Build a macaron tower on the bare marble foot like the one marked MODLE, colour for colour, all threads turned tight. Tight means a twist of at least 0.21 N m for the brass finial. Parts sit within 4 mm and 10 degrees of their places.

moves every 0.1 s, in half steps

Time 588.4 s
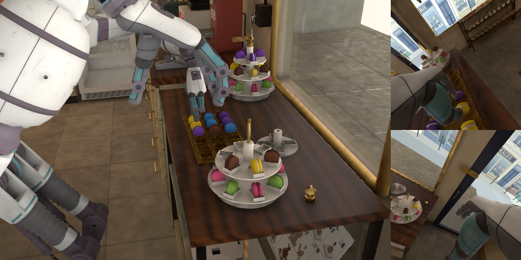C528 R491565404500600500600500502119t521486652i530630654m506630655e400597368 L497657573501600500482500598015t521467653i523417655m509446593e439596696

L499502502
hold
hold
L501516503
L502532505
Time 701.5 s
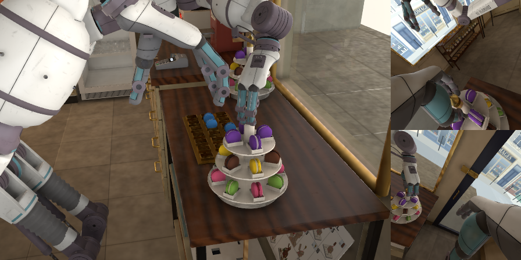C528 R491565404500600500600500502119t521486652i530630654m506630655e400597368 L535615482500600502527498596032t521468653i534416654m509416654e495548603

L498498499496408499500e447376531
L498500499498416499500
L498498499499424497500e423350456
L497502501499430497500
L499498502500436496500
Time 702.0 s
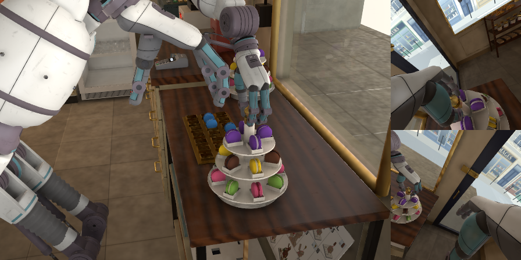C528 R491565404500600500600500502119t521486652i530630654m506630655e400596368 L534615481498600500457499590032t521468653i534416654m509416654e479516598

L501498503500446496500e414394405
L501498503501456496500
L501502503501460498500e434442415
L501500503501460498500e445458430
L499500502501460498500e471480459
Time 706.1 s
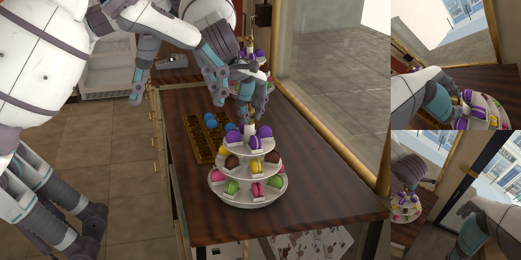C528 R490565403500600500600500502119t521486652i530630654m506630655e400597368 L534615481499600501429500430017t522462653i534424654m509424654e492546570

L501502503497614501500i499505498
L501502503497616501500
L501502503497616501500t499488496e510518626
L501502503497614501500
L501500503497610501500e504536608
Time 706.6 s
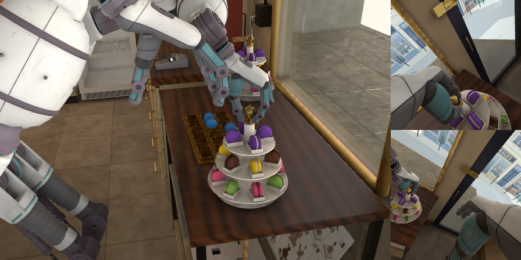C528 R491565404500600500600500502119t521486652i530630654m506630655e400597368 L534615481500600502403499523017t523461652i534424654m509424654e495550599

L503500503497604501500e495516592
L503500503496592500500e489498573
L503500503497582503500e493504553
L504500501497578503500
L504500501497576503500
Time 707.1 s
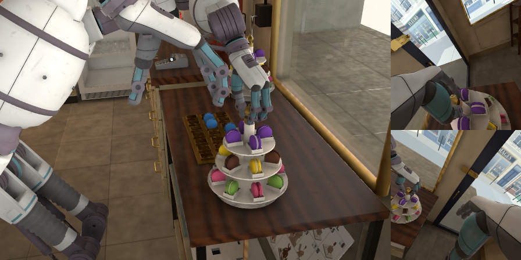C528 R490565403500600500600500502119t521486652i530630654m506630655e400597368 L534615481501600501446500584017t523461652i534424654m509424654e494554614

L504500501497574503500
L504500501499574504500e516574491
L503498499499578504500
L503498499499582502500t498489497e516568457
L503500499501586503500
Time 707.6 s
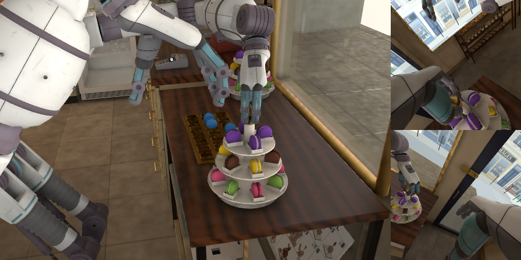C528 R491565404500600500600500502119t521486652i530630654m506630655e400597368 L534615482501600500511500599017t523461652i534424654m509424654e498572612

L503498499501592503500e513544415
L503498499501598503500
L503498497501604503500e504514377
L503500497503608503500e493486365
L501498496504610501500e486462358
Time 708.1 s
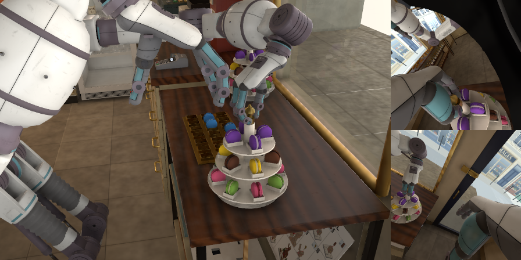C528 R491565404500600500600500502119t521486652i530630654m506630655e400596368 L535616482500600499584501554017t522460652i534423654m509423654e500579587

L501498496504608500500
L501498498504594501500e477474376
L501498498504574501500t497490498m500508497e476458405
L499500497503560499500e474422428
Re504502501 L499498497503556497500e462396430
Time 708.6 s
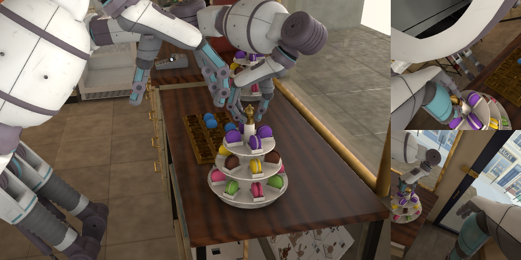C528 R491565404500600500600500502119t521486652i530630654m506630655e400596368 L535616481499600499599500486017t521461653i534424654m509424654e495568561

L501500498503558499500e452394424
Re498500499 L501500498503560499500e448404418
L501500498503560499500t499491497i499504499m500506497e445420426
L503500499501558498500t499489496i499505499m499507497e454442440
L503500499501556498500
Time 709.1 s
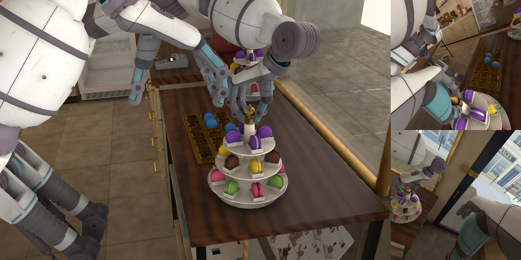C528 R490565403500600500600500502119t521486652i530630654m506630655e400596368 L535616481499600499579500439017t521461652i534424654m509424654e484547544

L500500500501550498500t499491498i499505499m500506498
L500500500501532498500t500492498i499504499
L500500500501514498500t500494498i499503499m500505498
Lt500493498
hold
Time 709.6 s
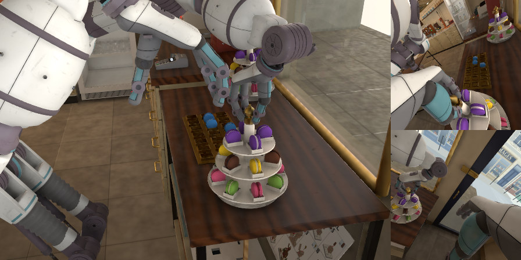C528 R491565404500600500600500502119t521486652i530630654m506630655e400596368 L535616481500600500566500425017t520462652i534424654m508424654e482544542

L500500500
Lt500496499i500501500m500503499
Lt500499500i500501500m500501500
L500500500500498500500t500501500i500499500m500499500
hold
L503500499499490502500t500501500i500499500m500499500e500506494
L503500499499474502500t500501500i500498500m500498500
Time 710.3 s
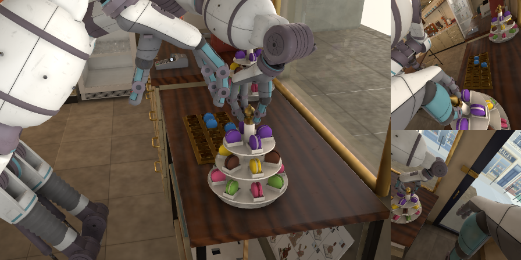C528 R491565404500600500600500502119t521486652i530630654m506630655e400596368 L535615481500600500570500428021t520464653i534422654m508422654e482544542

L503500499500450500500t500504500i500496500m500496500
L502500501500426500500t500503500i500496500m500496500e532536540
L502500501500408500500t500501500i500497500m500498500e547550573
L501502503499398502500m500499500e556554600
L502502505497394501500t501501500m500499500e556552628
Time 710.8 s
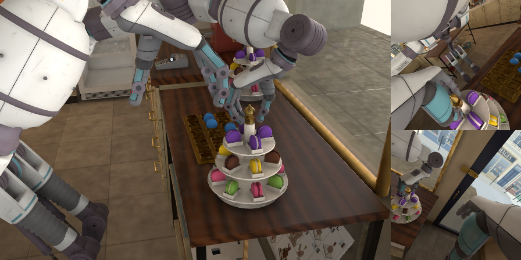C528 R491565403500600500600500502119t521486652i530630654m506630655e400597368 L535616481501600501598500483028t520466653i534418654m508418654e490553554

L500498504497392501500i500499500m500498500e552554646
L499496504497390501500e542546655
L499494502497388501500m501499500
L499496502496386500500e507480650
L497498501496386500500e489448641
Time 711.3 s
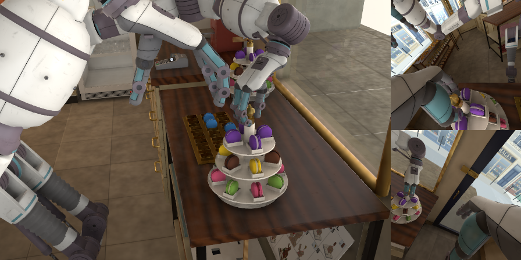C528 R491565404500600500600500502119t521486652i530630654m506630655e400597368 L535616482500600502563498578030t521467653i534417654m509416654e498559589

L495498502496388499500t500501501
L495500502496394499500e466410590
L498496499494404498500e453384555
L498498499496412499500
L496500499499420497500e430354476
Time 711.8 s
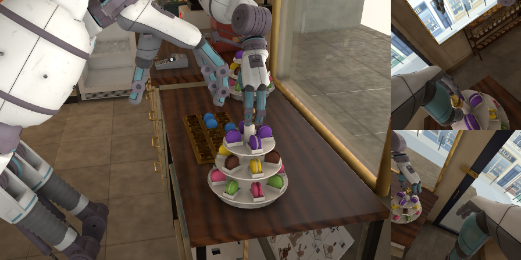C528 R491565404500600500600500502119t521486652i530630654m506630655e400596368 L535616482499600501482499598032t521468654i534417654m509416654e489534606

L496500499499426497500e416350438
L498500499499432497500
L499500502499440497500e410380404
L501498503501450496500e420408407
L501500503501458496500
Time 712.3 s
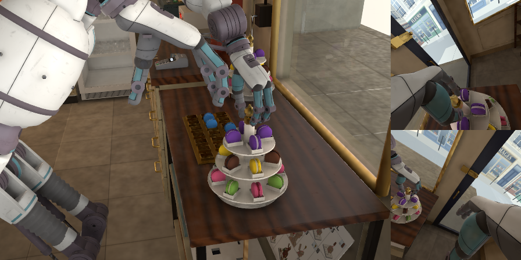C528 R490564403500600500600500502119t521486652i530630654m506630655e400596368 L534615481499600500438499578031t521468654i534417654m509416654e469503587

L501502503501462498500e434446415
L499500502501462498500e457468445
L499500502503460499500e480488473
L500500500503452499500e490496477
L500500500501442498500e492498471
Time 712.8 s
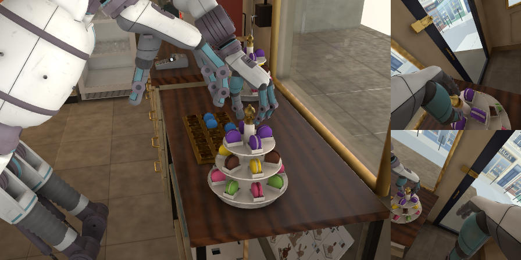C528 R491565404500600500600500502119t521486652i530630654m506630655e400596368 L534616482499600500412499547031t521468654i534417654m509416654e460496575

L501500498501436498500e495502468
L499500497501428498500e506514468
L500500496500412500500e527534468
L499502497500398500500e551558468
L501502498502390501500e568582466
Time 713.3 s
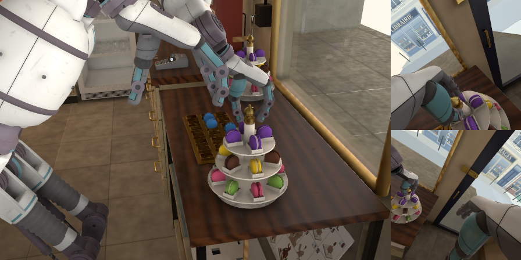C528 R490564403500600500600500502119t521486652i530630654m506630655e400596368 L534615481500600499403499474031t521468654i534417654m509416654e464502568

L499504497504388501500e579606461
L500502496504388501500e584628459
L499502497502386501500e582644458
L499504497502384501500e576660458
L500504500503390503500e558652456
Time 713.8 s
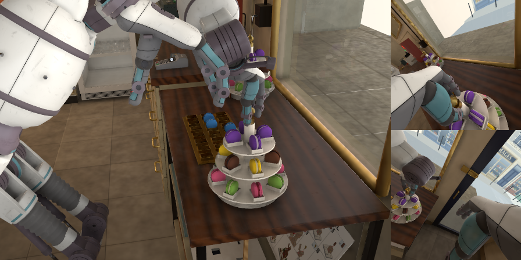C528 R491565403500600500600500502119t521486652i530630654m506630655e400596368 L535615481501600499469499405031t521468654i534417654m509416654e484533559

L499506502503412503500e525594452
L499504502503440503500e495528457
L496498500501468503500
hold
hold
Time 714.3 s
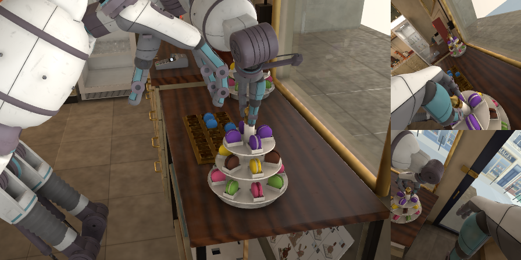C528 R490565403500600500600500502119t521486652i530630654m506630655e400596368 L534615481500600500506500400031t521468654i534417654m509416654e486544552

hold
L503502499
L501502498
hold
L498502499
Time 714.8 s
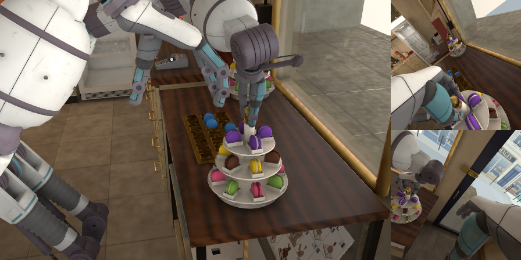C528 R491565403500600500600500502119t521486652i530630654m506630655e400597368 L535615481499600500506500400031t521468654i534417654m509416654e486545552

hold
hold
hold
L501500498
Lt500498500
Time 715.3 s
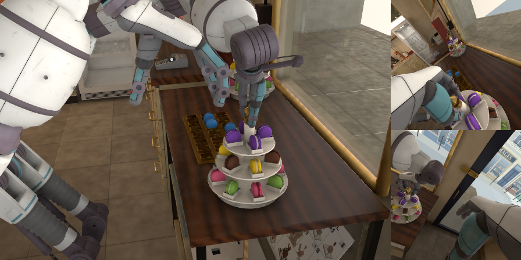C528 R491565404500600500600500502119t521486652i530630654m506630655e400597368 L535616481499600500506500400031t521468654i534417654m509416654e486545552

L500500500t500495500i500503500m500504500
Lt500494500i500504500m500505500
Lt500494500i500504500m500505500
Lt500495500i500504500m500505500
Lt500500499i500504500m499500500
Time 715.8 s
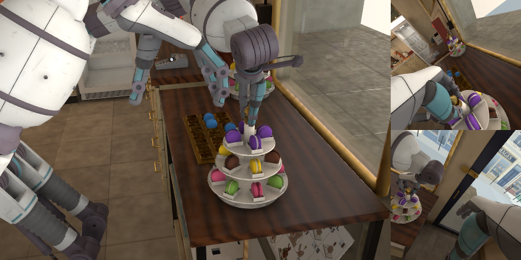C528 R491565404500600500600500502119t521486652i530630654m506630655e400597368 L535616481499600500506500400021t521462654i534422654m509421655e486545552

Lt500500499i500504500
Lt500497499i499500500m500502499
Lt501489498i499503499m500506498
Lt502483496i499505498m500508497
Lt502483495i499507498m500508497
L500500500500512500500m500508497e503500510
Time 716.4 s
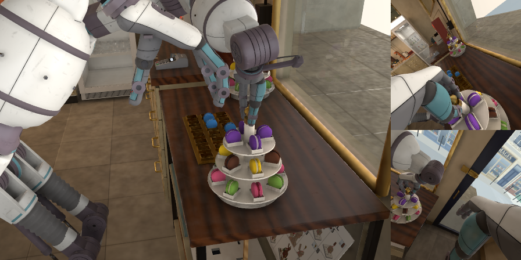C528 R491565403500600500600500502119t521486652i530630654m506630655e400597368 L535616481499600500506500400017t521460653i534424654m509421654e486545551

L499500502500532500500m499509497e512506524
L499500502500560500500t502484496e523514547
L499500502500586500500t501484495i498507498e528514573
L499500502498602499500t500481494i498508497m500509496e528506590
L501500503498608499500t500479493i498509497m500510496e527508602
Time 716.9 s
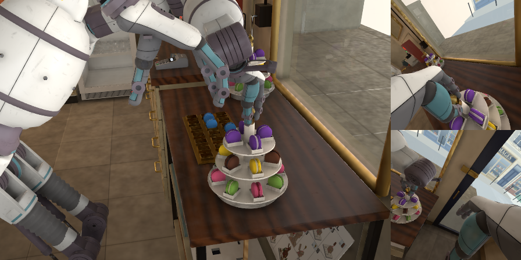C528 R491565403500600500600500502119t521486652i530630654m506630655e400597368 L534616480499600500451500413016t523460653i533424654m508422654e491547565

L501500503498608499500e525512610
L501500503500608500500i499509497m500510496
L501500503498610499500e519528619
L503500503497610501500
L505500504497608501500
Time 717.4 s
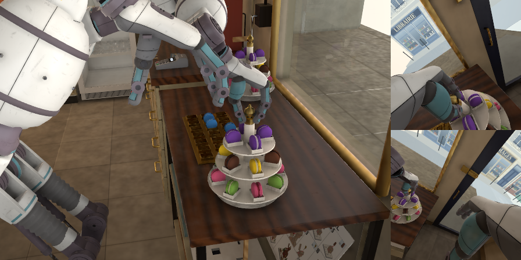C528 R490565403500600500600500502119t521486652i530630654m506630655e400597368 L534616481500600501401500489016t522460653i534425654m508423654e496552592

L505500504497608501500e504536608
L506500502497604501500
L506500502497596501500
L506500502497588503500e501550558
L506500500497584503500t499478492
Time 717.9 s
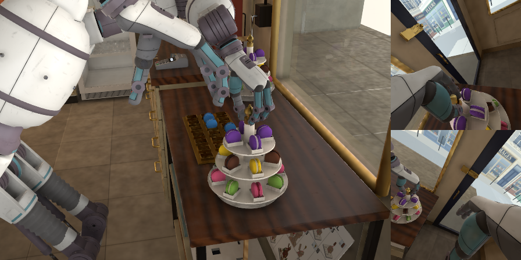C528 R491565404500600500600500502119t521486652i530630654m506630655e400597368 L534616481501600502428499569016t523460653i534425654m508423654e497562613

L506498500497580503500
L507498498497578503500
L505498498497580503500e508548484
Re496496499 L505498498499580502500t498478493e507536471
L506498496499582502500
